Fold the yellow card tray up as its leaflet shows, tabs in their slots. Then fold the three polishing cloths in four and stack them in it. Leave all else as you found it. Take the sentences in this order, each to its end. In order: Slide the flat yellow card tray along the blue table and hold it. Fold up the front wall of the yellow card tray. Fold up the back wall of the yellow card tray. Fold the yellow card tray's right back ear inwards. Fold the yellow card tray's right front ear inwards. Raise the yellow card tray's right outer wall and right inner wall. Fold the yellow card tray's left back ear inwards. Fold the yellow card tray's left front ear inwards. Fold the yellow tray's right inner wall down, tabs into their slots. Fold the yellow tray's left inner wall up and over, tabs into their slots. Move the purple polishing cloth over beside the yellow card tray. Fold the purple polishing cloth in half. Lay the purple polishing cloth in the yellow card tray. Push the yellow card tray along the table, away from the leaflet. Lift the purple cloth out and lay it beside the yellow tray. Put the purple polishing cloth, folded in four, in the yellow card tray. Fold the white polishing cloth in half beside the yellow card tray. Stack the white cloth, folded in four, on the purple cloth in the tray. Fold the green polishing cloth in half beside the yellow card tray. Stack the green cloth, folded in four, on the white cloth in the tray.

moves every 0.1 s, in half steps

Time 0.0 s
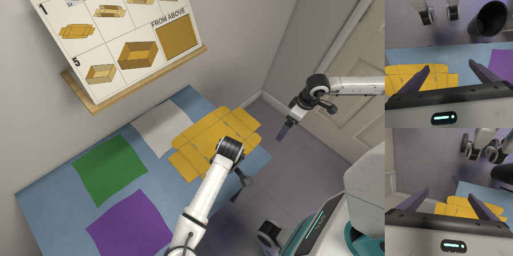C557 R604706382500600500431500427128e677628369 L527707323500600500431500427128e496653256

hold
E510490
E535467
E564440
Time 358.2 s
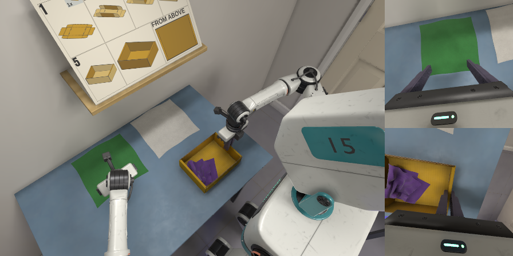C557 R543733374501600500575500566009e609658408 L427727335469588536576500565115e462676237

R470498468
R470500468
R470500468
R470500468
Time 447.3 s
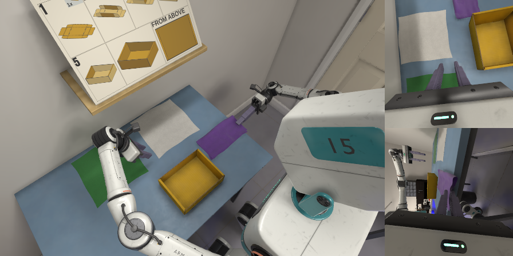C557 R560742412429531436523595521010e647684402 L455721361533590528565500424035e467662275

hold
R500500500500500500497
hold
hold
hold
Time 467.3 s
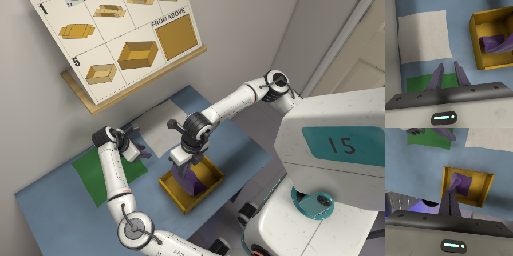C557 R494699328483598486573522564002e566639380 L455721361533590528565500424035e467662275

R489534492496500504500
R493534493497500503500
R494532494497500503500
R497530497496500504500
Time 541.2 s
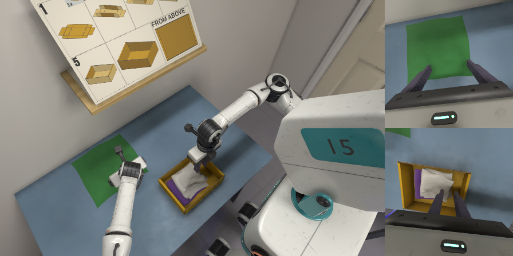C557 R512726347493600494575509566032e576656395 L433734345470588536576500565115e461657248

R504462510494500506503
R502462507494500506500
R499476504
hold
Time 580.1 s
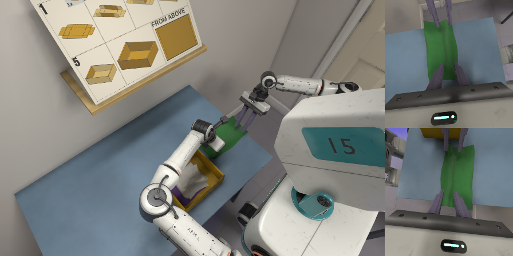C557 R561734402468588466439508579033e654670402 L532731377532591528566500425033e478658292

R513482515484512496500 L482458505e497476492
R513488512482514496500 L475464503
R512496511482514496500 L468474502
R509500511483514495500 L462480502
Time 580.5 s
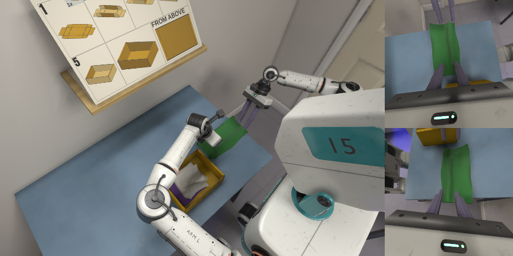C557 R564731405467584458447521583037e654670402 L527723378532591527566500425033e477654290

R509500511483512495500 L453486502
R510502513484512496503 L452490501
R510502513484514496500 L449494501
R510500513483514495500 L446494501
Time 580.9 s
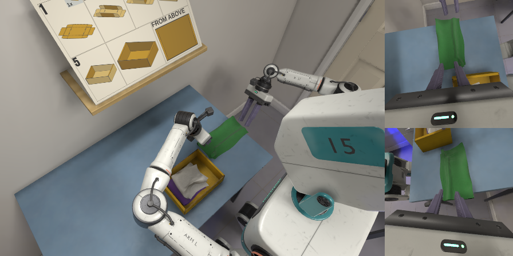C557 R566731407465580451457533584040e653671402 L516720378532591528566500425033e475655287

R509500511483514495500e494498503 L446496498
R509500511484514496500e499496501 L448496497
R510500513484514496500 L448496494
R510500513482512496500 L450498491
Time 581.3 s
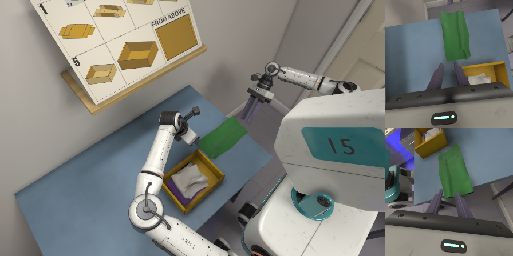C557 R568731410462574445467545583040e653671402 L504719377532591527566499425033e473656284

R510502513482512496500 L452502487
R509500514484514496503 L452504481
R507500513484514496500 L453504477
R506502511483514495500 L453506477500502500500
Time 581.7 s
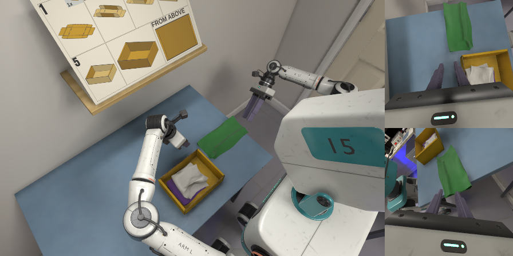C557 R570731413458567439477557579040e651672403 L494720373532591528566500425033e470657279

R506506508483514495500 L453508477
R506506508484512496500 L453508477
R503508508484512496500 L453506474
R502510507483514495500 L454506475
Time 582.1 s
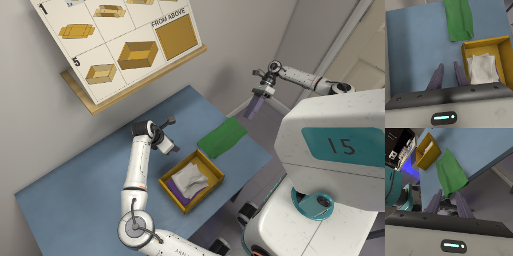C557 R571732415454561435487567573043e650674403 L483721368532591527566500425033e467659274

R501510504482514496500 L453506474
R500510506483514497500 L453508474500502500500e493500479
R500512506484514496500 L454508473
R502512507484512496500 L454508473
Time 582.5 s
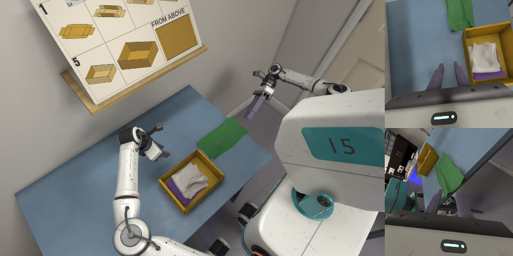C557 R571734416448553433496577564043e648676403 L473723362532591527565500424033e465660270

R502512507483512495500 L456508471
R502510507483514495500 L456508471
R500510506484514496500 L456508471
R502512507484514496500 L458508471
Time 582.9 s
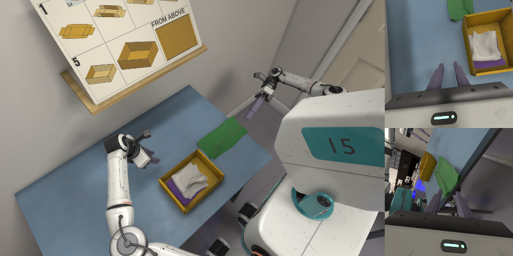C557 R571737418443546432505584554043e646679404 L463724356533591527565500424033e464662266

R502512507482514496500 L458508471
R502510507482514496503 L460508472
R500510506484512496500 L464508474
R496510504484512496500 L468506478
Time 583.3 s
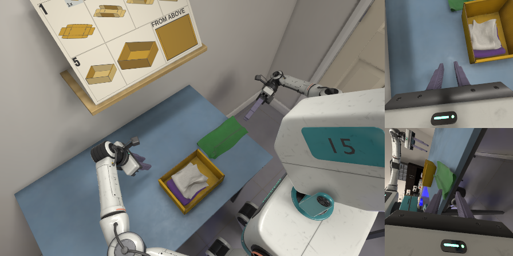C557 R572739419438539432512590541043e644682403 L455726350533591527565500424033e463663262

R493510499484514496500 L471506481
R487510493484514496500 L474506483
R480506486487512496500 L486502489
R474506478489508497500
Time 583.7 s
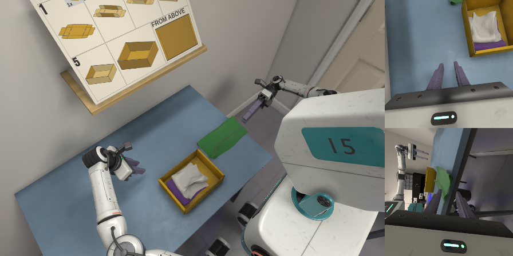C557 R569741418432533434518594529046e645684403 L449727346533591527565499424033e463664261

R473504474489508497500
R471504475490508499500
R477502481493506499500
R484502485496504499500
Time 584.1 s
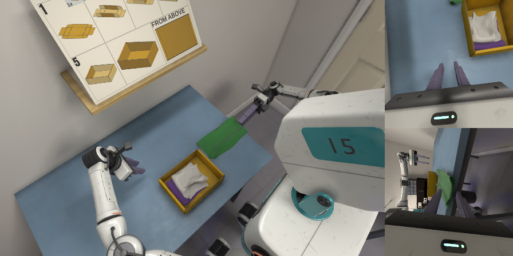C557 R563742412429529436521596520046e647685402 L449727346532591527565500424033e463664261

R490502490499502499500
R494500494
R497500497
hold
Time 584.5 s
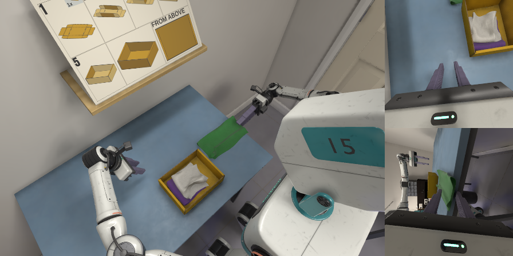C557 R561742411429529436522596520046e648685402 L450727346532591527565500424033e463663261

hold
R501500501500500500492
hold
hold
R500500500500500500492
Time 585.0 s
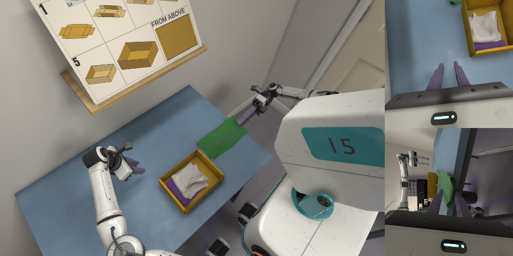C557 R561742411429529436522596520030e648685402 L450727346532591527565500424033e463663261

R500498500
R500498500500500500492
hold
R500500500500500500492
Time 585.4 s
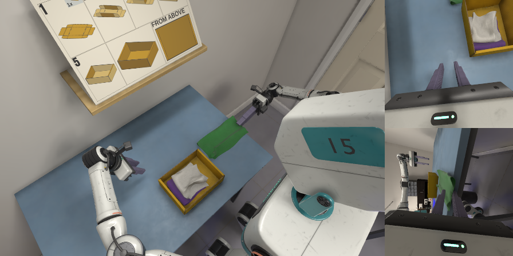C557 R561742411429529436522596520014e648685402 L450727346532591527565500424033e463663261

hold
R501500501500500500495
hold
R500500500
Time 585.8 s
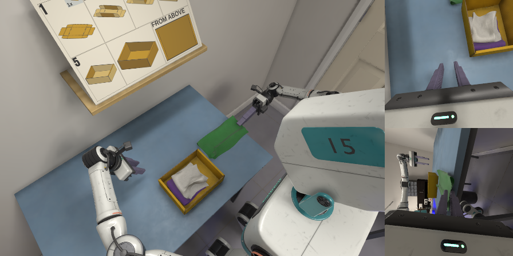C557 R562742411429529436522596520009e648685402 L450727346532591527565500424033e463663261

R499500499500500500497
hold
R500500500500500500497
hold
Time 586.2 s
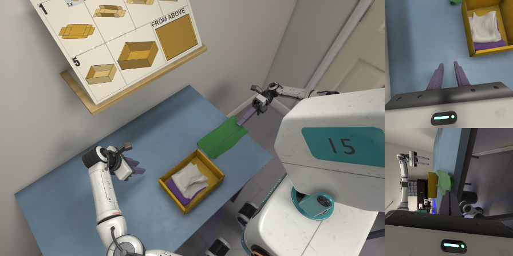C557 R561742411429529436522596520002e648685402 L450727346532591527565500424033e463663261

hold
hold
R499490499501500499500
R497480497504500496500
R496468496508500491500
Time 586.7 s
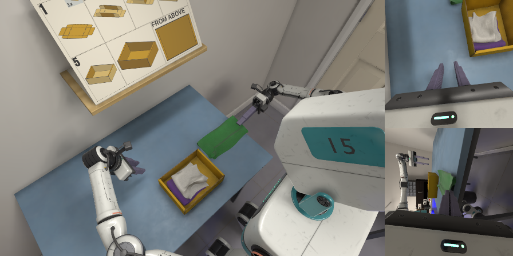C557 R561739411430533437524595522002e649683402 L450727346532591527565500424033e463663261

R493458493510500490500
R489446492512500487500
R486438489515500484500
R483436483517500480500
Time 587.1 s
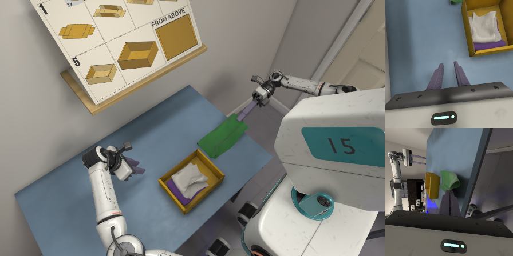C557 R558727408434547441535588532002e656675400 L450727346532591527565500424033e463664261

R481440479515500481500
R478442476515500484500
R475442474515500484500
R474444472514500483500
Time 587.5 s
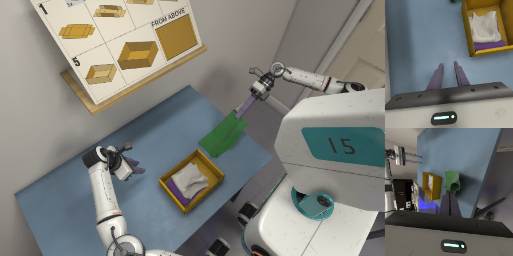C557 R553714403441562448546578542002e658669400 L450727346532591527565499424033e463664261

R473444471514500483500
R473446468512500484500e476478513 Le499500499
R471448467514500486500
R472450465512500487500
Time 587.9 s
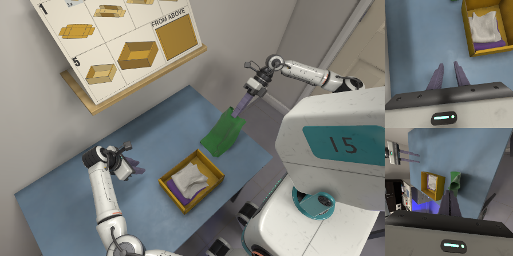C557 R547702396449574456555567549002e653665402 L450727346532591527565500424033e463663261

R471450464511500486500
R471450464511500486500
R471450464512500487500
R474450464512500487500e446464512 L500500500
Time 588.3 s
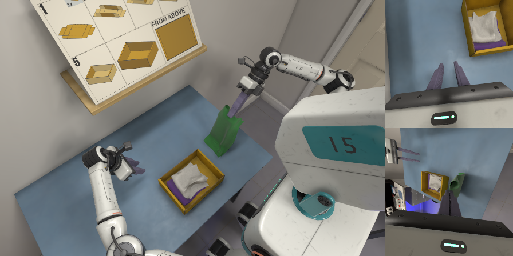C557 R541691388457582463562557555002e642660406 L450727346532591527565500424033e463664261

R477448464510500487500e470476508 Le499496499
R478446465510500487500e442456505 L499500496
R478444465511500486500e434448503 L494496492
R477446464511500486500 L490500485
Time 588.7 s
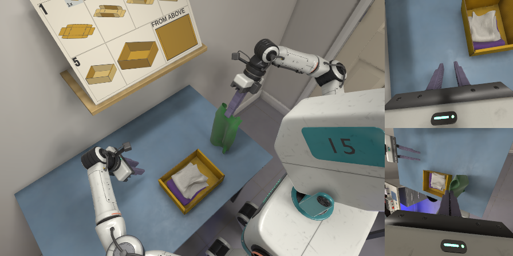C557 R536679380466589470567545559002e629650408 L449727345532591527565500424033e463662261

R478450462511500488500 L490502482
R477450461510500490500 L488500480
R477452458510500490500 L488498478
R475456457510500490500 L488498478
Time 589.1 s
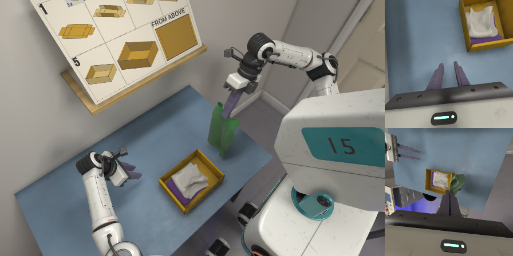C557 R531668371474594477570535562002e615640405 L446727340532591527565500424033e462663257

R472462454508500491500 L487498479
R467474451506500491500 L487498479
R462488447506500494500 L487498479
R459496447504500496500 L488498478
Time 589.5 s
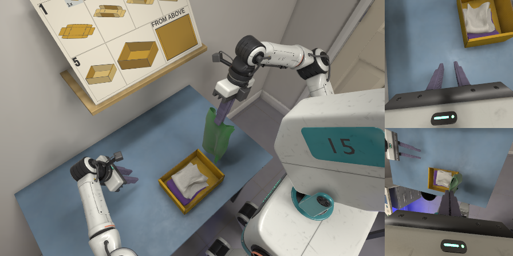C557 R523663360479596482572527563002e601631399 L443726336532591527565500424033e461663254

R459498447504500496500 L488498478501498501500
R457498447503500497500 L488498480
R457498447503500497500 L488498480500500500500
R455500448503500497500 L493498487
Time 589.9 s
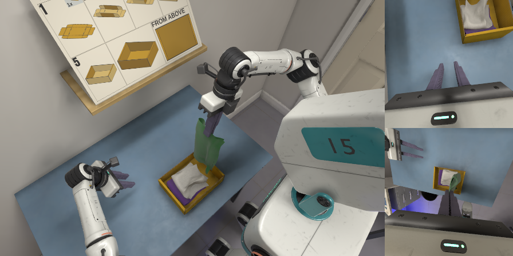C557 R514663348483597484573523564002e588627391 L441726331532591528565500424033e461662250

R452502451503500497500 L494500492
R451504453506500497500 L497500494
R450504454506500497500
R448506456503500497500
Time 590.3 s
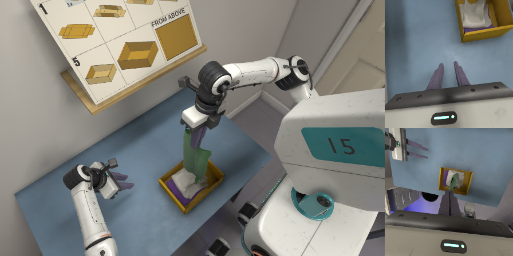C557 R503664338486598488574518565002e576624380 L440726330532591528565500424033e461663249

R451510458501500499500
R454512461
R458512465
R467514471
